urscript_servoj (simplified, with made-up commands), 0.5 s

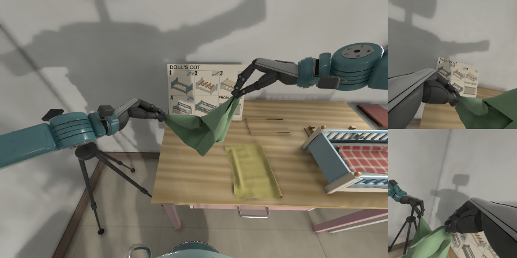R joints 131 57 -134 112 -4 16 133, 477 -124 1171, -4 63 -78, 75 53 39, 0, tips 15 45 125, 23 55 127, 2 52 126. L joints 60 62 -71 127 28 -31 117, 477 106 1082, 14 -85 -50, -99 -16 -1, 0, tips 15 -48 124, 22 -54 127, 5 -44 123. Torso joints 366. Base. Head 0 49. Camera 127 0 1420, 66 0 -75, 0 -100 0
right: servoj([2.2829, 0.9870, -2.3449, 1.9548, -0.0649, 0.2870, 2.3247])
right: rq_move(255)
right: set_thumb([0.015, 0.045, 0.125])
right: set_index([0.023, 0.055, 0.127])
right: set_middle([0.002, 0.052, 0.126])
left: servoj([1.0483, 1.0857, -1.2422, 2.2093, 0.4973, -0.5495, 2.0392])
left: rq_move(255)
left: set_thumb([0.015, -0.048, 0.124])
left: set_index([0.022, -0.054, 0.127])
left: set_middle([0.005, -0.044, 0.123])
set_torso([0.366])
set_base([0.000, 0.000, 0.0000])
set_head([-0.0006, 0.8487])

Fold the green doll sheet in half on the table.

right: servoj([1.8619, 1.1581, -2.0521, 2.0027, 0.1024, 0.1624, 2.2037])
right: set_thumb([0.019, 0.077, 0.109])
right: set_index([0.019, 0.031, 0.116])
right: set_middle([0.005, 0.041, 0.119])
left: servoj([1.4976, 0.9971, -1.3085, 2.2156, 1.0100, -0.9909, 1.6676])
left: set_thumb([0.020, -0.084, 0.104])
left: set_index([0.019, -0.027, 0.113])
left: set_middle([0.005, -0.036, 0.117])
